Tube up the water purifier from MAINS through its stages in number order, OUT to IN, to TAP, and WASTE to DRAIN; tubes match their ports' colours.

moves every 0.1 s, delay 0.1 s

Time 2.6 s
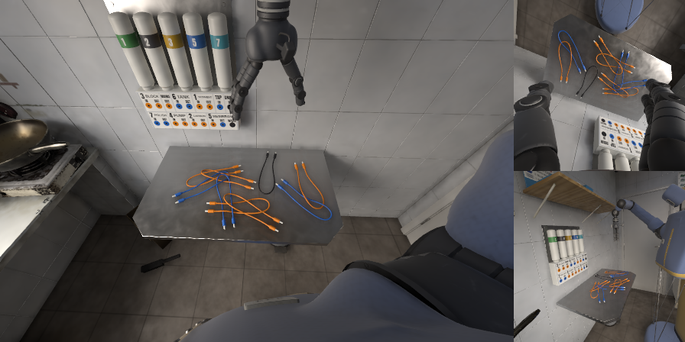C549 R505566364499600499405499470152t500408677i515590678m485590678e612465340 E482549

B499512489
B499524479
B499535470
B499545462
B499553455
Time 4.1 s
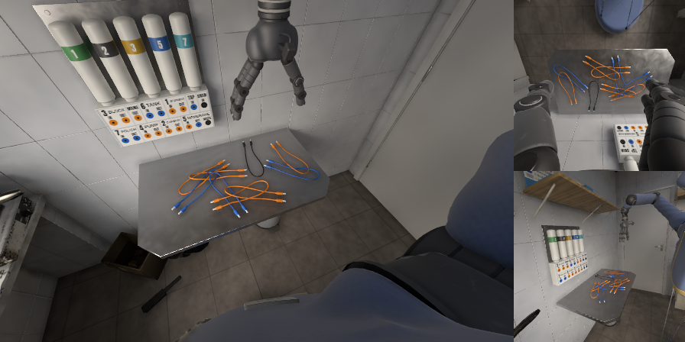C549 R506566365499600500405499470152t500408677i515590678m485590678e613465341 E482549

B500518485
hold
hold
hold
hold
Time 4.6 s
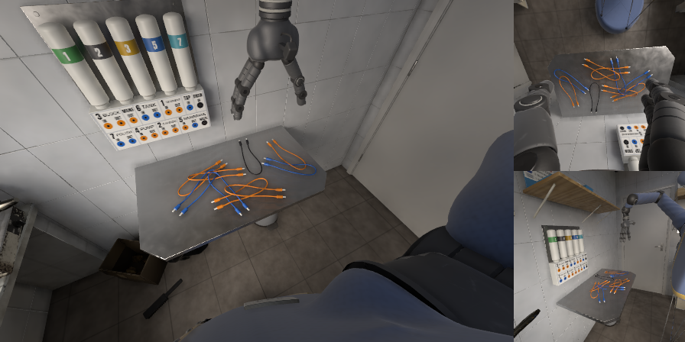C549 R506567365499600499405499470152t500408677i515590678m485590678e613465340 E482549

hold
hold
hold
hold
hold
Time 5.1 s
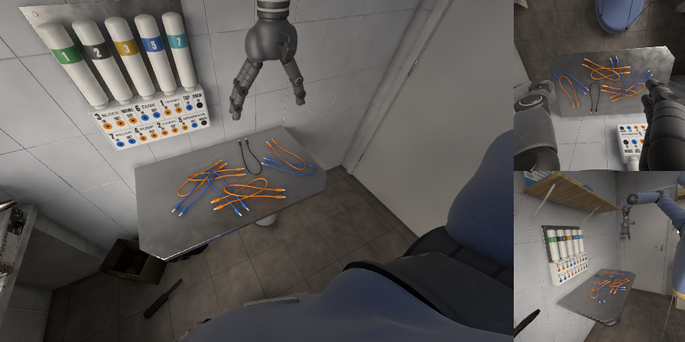C549 R505566364499600500405499470152t500408677i515590678m485590678e612465340 E482549

E512491
E538473
E569451
E588438
E586440
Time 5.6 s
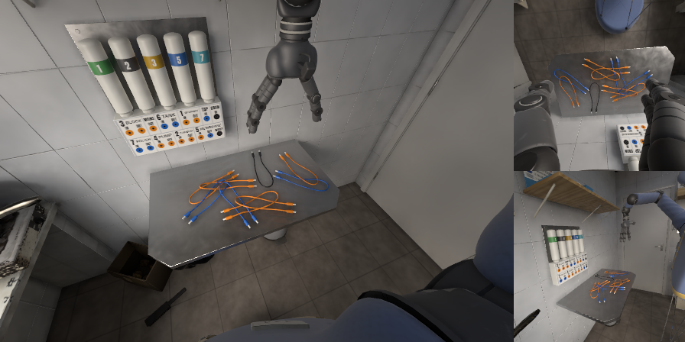C544 R522568361499600500402499482152t500408677i515590678m485590678e625467324 E489543

E561457
hold
hold
hold
hold
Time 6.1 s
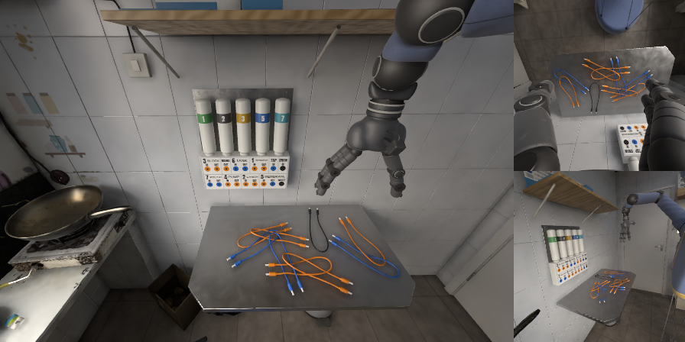C531 R561573346499600500401499513152t500408677i515590678m485590678e648471280 E507531

hold
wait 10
R509496501t500502500i500498500m500498500e503496489
R518494502t500511500i500489500m500489500e503492480
R514494501t500512500i500488500m500488500e503495484
Rt500510499i500490499m500490499e502499494
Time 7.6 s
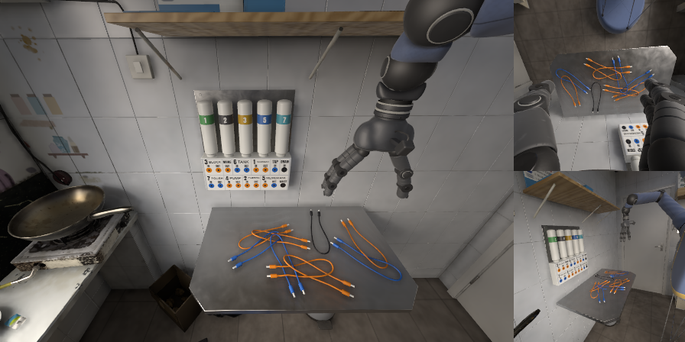C531 R566572347499600500401499514150t500413677i515586679m485586679e649469275 E507531

R499499500t500508499i500490499m500490499
Rt500506500i500489500m500489500
Rt500506500i500488500m500488500
Rt500507500i500488500m500488500
R498497497t500507500i500488500m500488500
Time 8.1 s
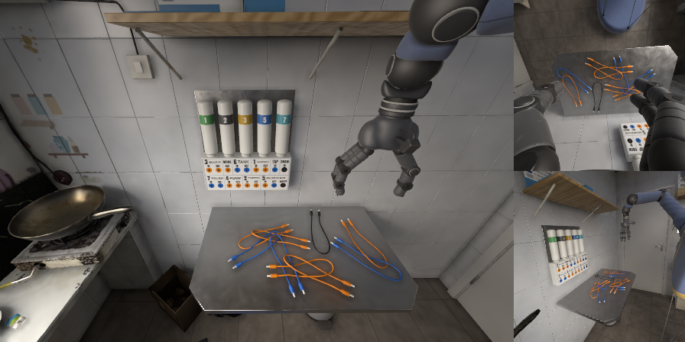C531 R567572347499600500401499514117t500427677i515567678m485567678e649469273 E507531

Rt500508500i500488500m500488500
Rt500508500i500488500m500488500
R498498499t500509500i500488496m500488496
Rt500509500i500488490m500488490
Rt500510500i500487483m500487483
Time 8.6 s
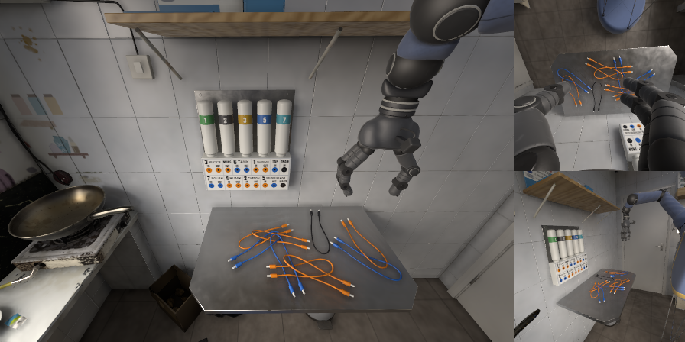C531 R567571347499600500401499514082t500441677i515545676m485545676e648468273 E507531

Rt500509500i500488487m500488487
Rt500511493i500489492m500489492
R499499499t500512488i500490498m500490498
R502498499t500512484i500489499m500489499
R507497500501500501500t500512488i500495500m500495500
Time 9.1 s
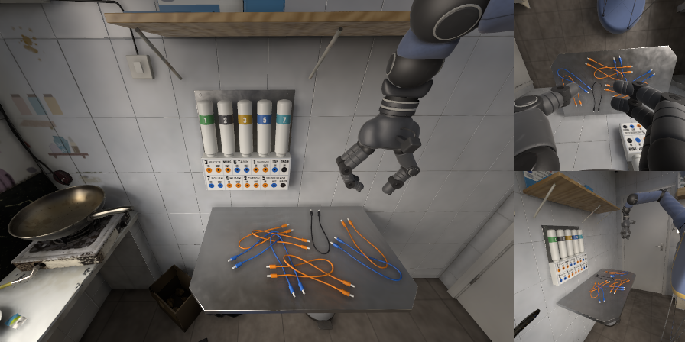C531 R567571347499600500401499514045t500459668i515527660m485527660e649468273 E507531

R512496500t500509494i500496500m500496500
R517495500502500501500t500507498i500498500m500498500e512505484
R521494501503500501500t500506500e514505479
R524494501503500502500t500505500e517507476
R528495500503500502500e519510474
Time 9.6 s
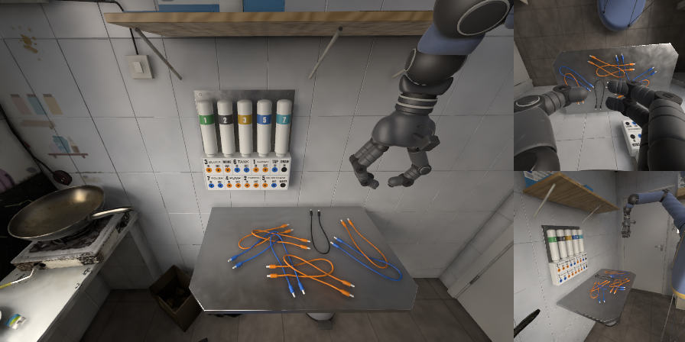C531 R575570348497600503401497514027t500471659i515521660m485521660e654470266 E507531

R531495500503499502500t500506498i500496499m500496499e521512471
R534495499504499503500t500501500i500499500m500499500e522515469
R535496498504499503500t500505498i500496498m500496498e523517467
R537498496504499503500t500501501i500502501m500502501e523520466
R537500496505499503500i500502501m500502501e523523466
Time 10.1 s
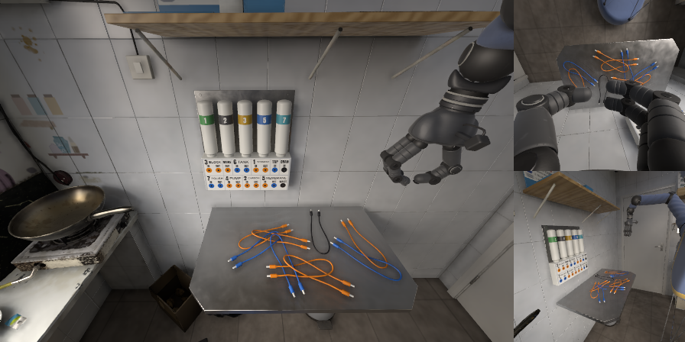C531 R593568348491599509401490512019t500477658i515519659m485519659e664477250 E507531

R537502495505498504500e523526465
R536504494505498504500e522528466
R534507494505498504500e522532469
R532509494505497504500e521533471
R529511494505496504500e519534473
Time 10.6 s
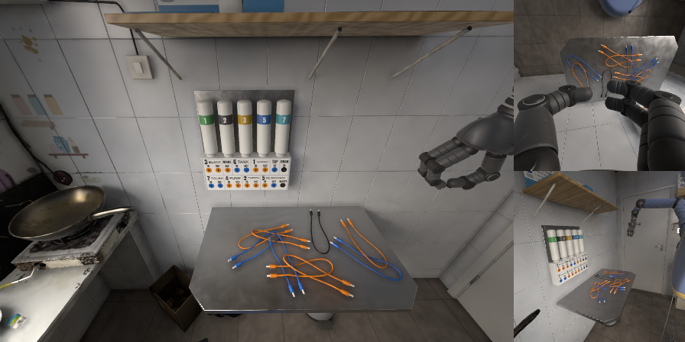C531 R613570346482597517402481507020t500478659i515520660m485520660e676490232 E507531

R526512495505496503500e518535476
R523514495504496503500e517536479
R520515495504496504500e515536481
R517516496504496504500e514536483
R514515497504496503500e512534486
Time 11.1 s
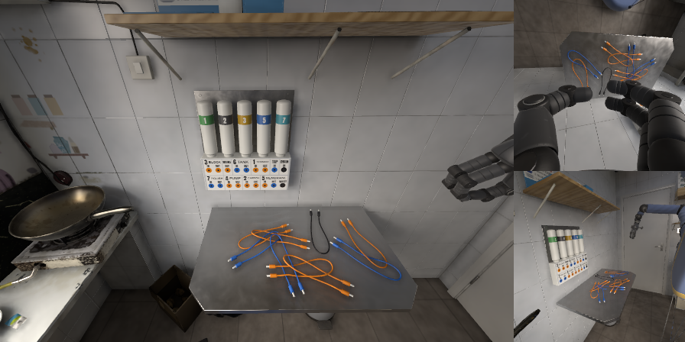C531 R628579344471593524404471497020t500478659i515520660m485520660e686512218 E507531

R511515498504496502500e510532489
R507514499503497502500e509529491
R505512499503497502500e507526494
R504510500503497502500e507526494
R502509500502497502500e505520497
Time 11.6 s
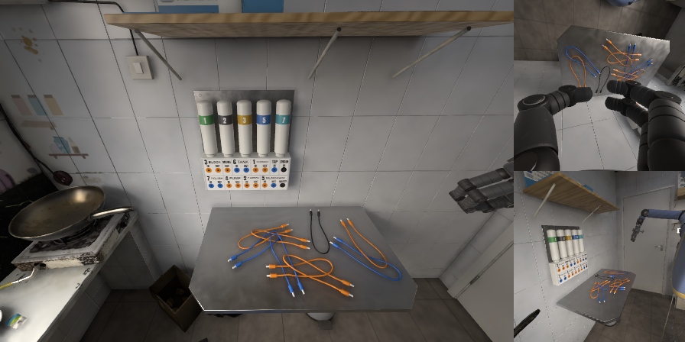C531 R634587343465590527406467489020t500478659i515520660m485520660e689523214 E507531

R501507500501498501500
R500503499501499500500
R499500499
hold
hold
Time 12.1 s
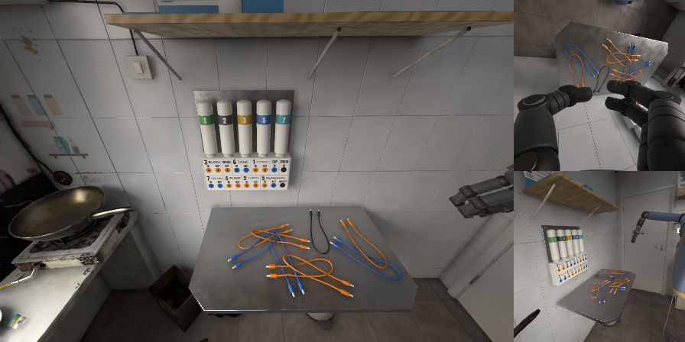C531 R635590344463588528407466485020t500478659i515520660m485520660e691529213 E507531

hold
R498499499
R499500499
R499501500501499501500
R500502500
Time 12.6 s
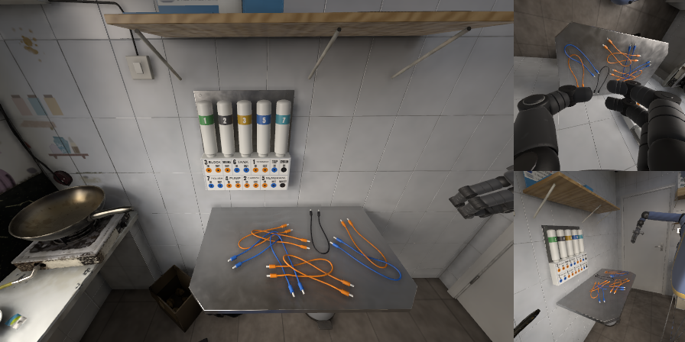C531 R635591344463588528407466485020t500478659i515520660m485520660e691529213 E507531

R500503500501499501500
R500504500501498501500e502510498
R499506500502498501500e502513497
R499507500502498501500e503517498
R499507501502497501500
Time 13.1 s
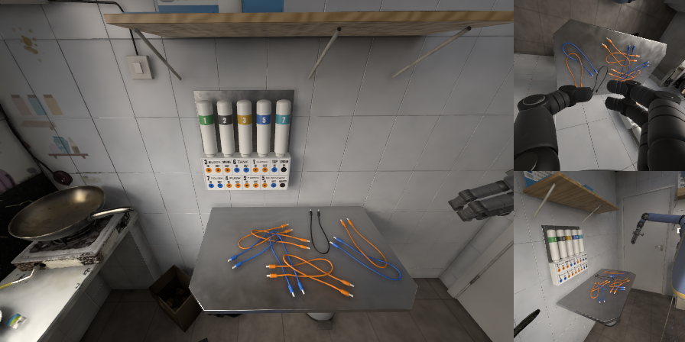C531 R635594344460587529409464482020t500478659i515520660m485520660e692533212 E507531

R500509502502497501500
R499510503503497502500
R498512503503496502500e504527501
R498513503503496502500e502521501
R496513504503495502500e503525503
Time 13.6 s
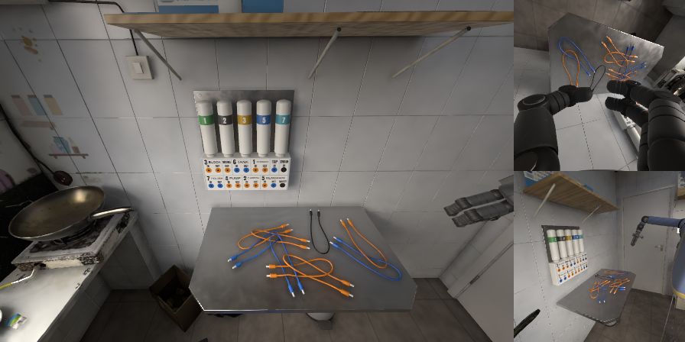C531 R636600345455584530411462474020t500478659i515520660m485520660e693544213 E507531

R494514505504495502500e503531504
R493517506504495502500e503531504
R492517507504494502500e502532507
R490518508504493502500e501531509
R488518510505493502500e500529509
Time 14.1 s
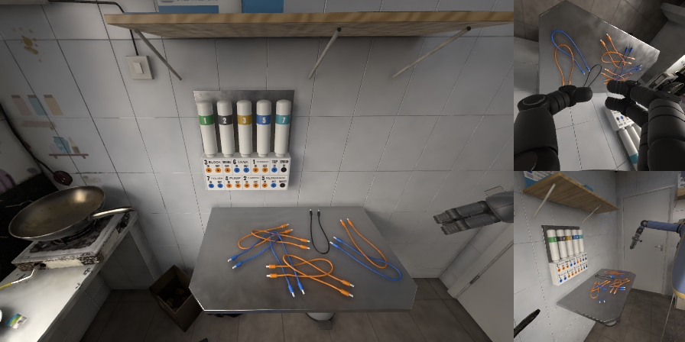C531 R633610348448580531416460462020t500478659i515520660m485520660e695558215 E507531

R486519511505493503500e500526509
R484520511505492503500e499527511
R481519512505491502500e498527514
R478520513506491502500e498527517
R475520514506491502500e497526517
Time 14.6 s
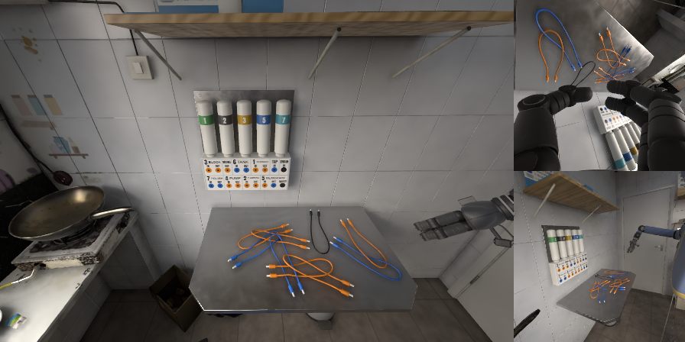C531 R625621354440574529425461446020t500478659i515520660m485520660e694574222 E507531

R473520514506490502500e496527520
R470519515507489502500e495527522
R466519516508489502500e493529525
R464517517508489502500e492527527
R461516517508488501500e491524530
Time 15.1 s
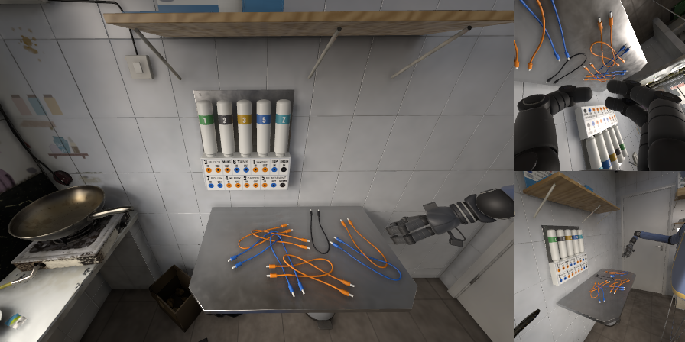C531 R609632363431568525439466428020t500478659i515520660m485520660e692590235 E507531

R458516517508487501500e490523533
R456514517508487501500e489521533
R453513517509486501500e487521536
R451512516510486500500e485519538
R449511515510486500500e484516539
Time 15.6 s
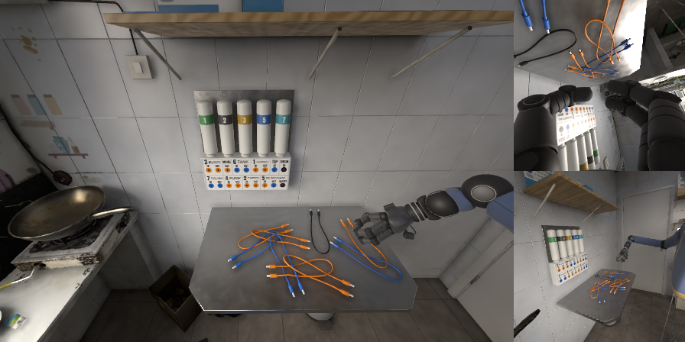C531 R586641372425563517460477411020t500478659i515520660m485520660e686603254 E507531

R447509514510485500500e483513541
R447508513510485499500e482510542
R446506512510485499500e480508544
R444505511510484499500e478505545
R444505509511484498500e477501545
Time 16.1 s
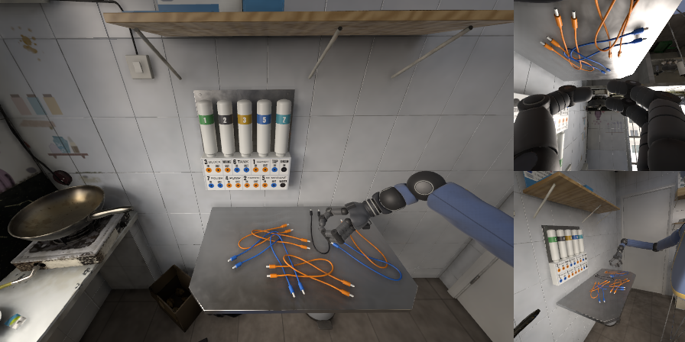C531 R557646380422562506488494401020t500478659i515520660m485520660e676609277 E507531

R444504507511483498500e476498545
R446504505511483498500e475496544
R446503504511483497500e474493544
R448503502511483497500e474490542
R449503501512483497500e473487541
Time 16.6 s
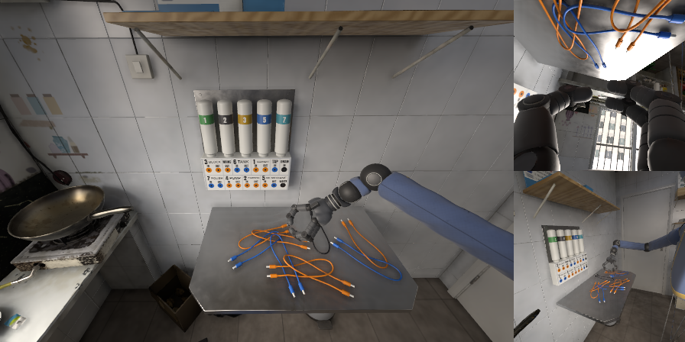C531 R526650383425565493523516404020t500478659i515520660m485520660e659607306 E507531

R452503499512483496500e471486540
R454504497511483495500e471481539
R456504497511483495500e470479538
R459504497511483495500e470479535
R462505496511483495500e469477534
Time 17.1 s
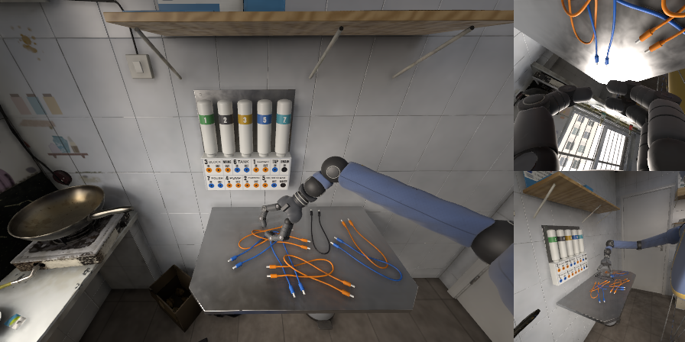C531 R504653382433572485551530419020t500478659i515520660m485520660e646599323 E507531

R465506495511483495500e469475532
R468506495511483494500e468474530
R471506496510484494500e468472528
R474506496510484494500e468471526
R478507497510485494500e469472523
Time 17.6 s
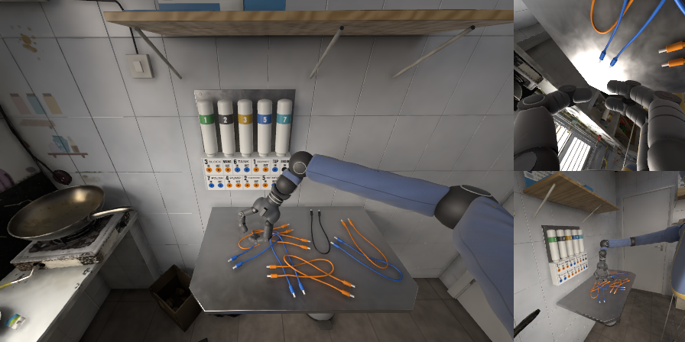C531 R488657380446582480576537446020t500478659i515520660m485520660e629585340 E507531

R481507497510485493500e470472520
R484507498509485493500e470472518
R486506499509485493500e468472518
R489506500509486493500e470471516
R491506501508487493500e471473514
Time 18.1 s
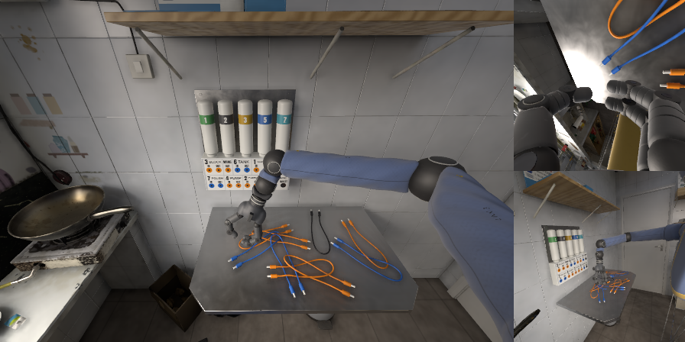C531 R479661380461590482591534477020t500478659i515520660m485520660e613570351 E507531

R493506501507487493500e471474512
R495504502507488493500e473473510
R497504503507489493500e474476508
R498504504507489493500e475478507
R499503505506489493500e476477506
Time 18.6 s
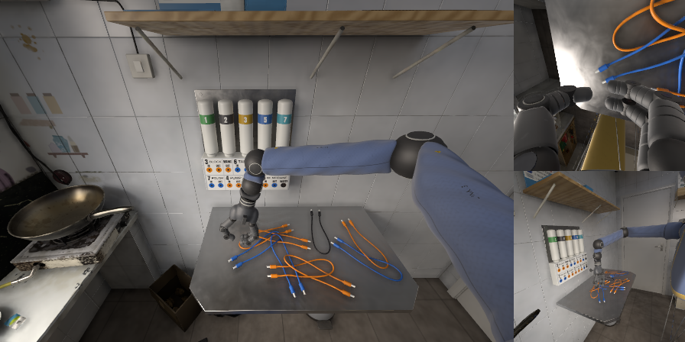C531 R477665381477596487597524502020t500478659i515520660m485520660e598556357 E507531

R500503505506490494500e478480504
R501501505505491494500e478482504
R502500505505492494500e480482503
R502501505505492494500e482482502
R502502504504493495500e481488502
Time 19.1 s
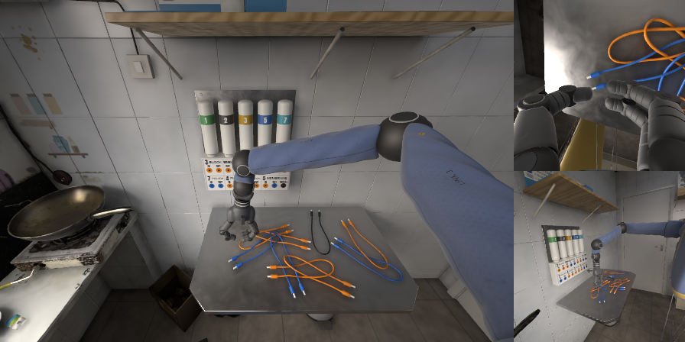C531 R479666385489599493597512521020t500478659i515520660m485520660e587544359 E507531

R502499505503494495500e485486501
R503499505503495496500e486489501
R502499504503495496500e487492501
R502498504503496497500e491491500
R501500502502497497500
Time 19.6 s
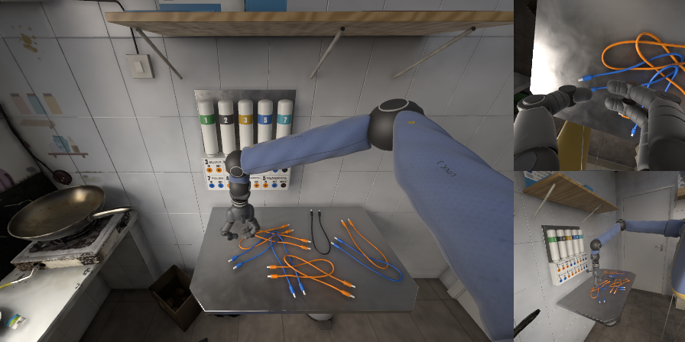C531 R481667388497600498595504532020t500478659i515520660m485520660e579537360 E507531

R501499502501497498500
R500499501501498498500
R500499501501499499500
hold
hold
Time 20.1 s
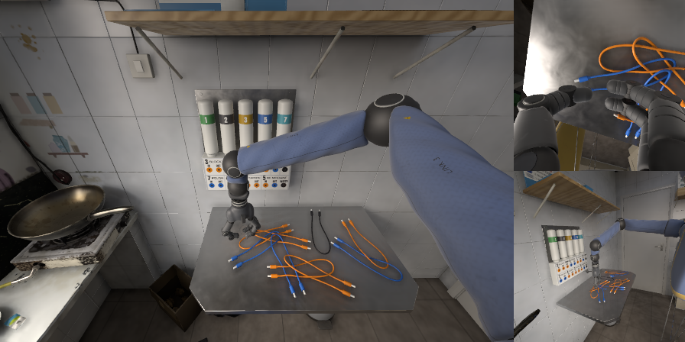C531 R481667389500600500593500536020t500478659i515520660m485520660e576534360 E507531

R497511504500498500500
R495524510500496500500
R493532514500495499500
R492534516501494500500
R493535514501494500500
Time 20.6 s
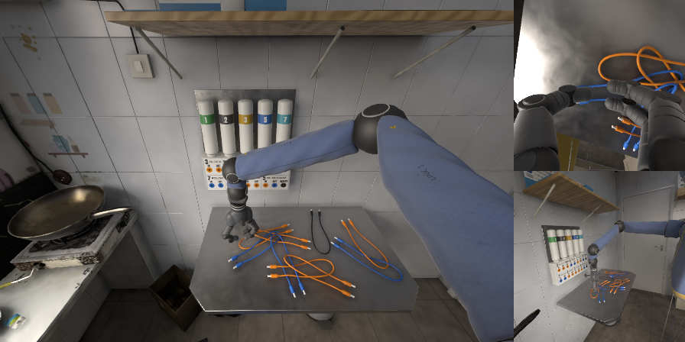C531 R479678394500600499591500541020t500478659i515520660m485520660e572540361 E507531

R495533510501495500500
R497527506
R498521502
R499515499
R499510499
